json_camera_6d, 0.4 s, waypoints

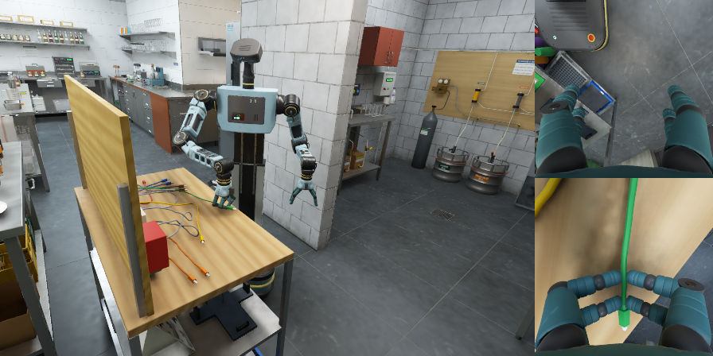R -208 147 1380, -7 92 39, 46 -32 83, 2, tips 19 -8 110, 19 10 109, -19 9 109, -19 -9 109. L 194 126 1547, -5 92 39, 100 7 -3, 112, tips 19 66 131, 19 -66 131, -19 -66 131, -19 66 131. Base. Camera 1540, 5 -92 -39
{"right": {"position": [-0.208, 0.147, 1.380], "rotation": [-0.887, -0.234, 0.397, 0.456, -0.324, 0.829], "gripper": 0.002, "thumb": [0.019, -0.008, 0.110], "index": [0.019, 0.010, 0.109], "middle": [-0.019, 0.009, 0.109], "ring": [-0.019, -0.009, 0.109]}, "left": {"position": [0.194, 0.126, 1.547], "rotation": [0.058, -0.388, 0.920, 0.997, 0.071, -0.033], "gripper": 0.112, "thumb": [0.019, 0.066, 0.131], "index": [0.019, -0.066, 0.131], "middle": [-0.019, -0.066, 0.131], "ring": [-0.019, 0.066, 0.131]}, "base": [0.000, 0.000, 0.000]}

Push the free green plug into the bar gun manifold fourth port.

{"right": {"position": [-0.250, 0.047, 1.345], "rotation": [-0.661, -0.327, 0.676, 0.749, -0.220, 0.625], "gripper": 0.000, "thumb": [0.019, 0.007, 0.094], "index": [0.019, -0.013, 0.086], "middle": [-0.019, -0.013, 0.087], "ring": [-0.019, 0.012, 0.087]}, "left": {"position": [0.194, 0.125, 1.547], "rotation": [0.058, -0.388, 0.920, 0.997, 0.070, -0.033], "gripper": 0.112, "thumb": [0.019, 0.066, 0.131], "index": [0.019, -0.066, 0.131], "middle": [-0.019, -0.066, 0.131], "ring": [-0.019, 0.066, 0.131]}, "base": [0.000, 0.000, 0.000]}
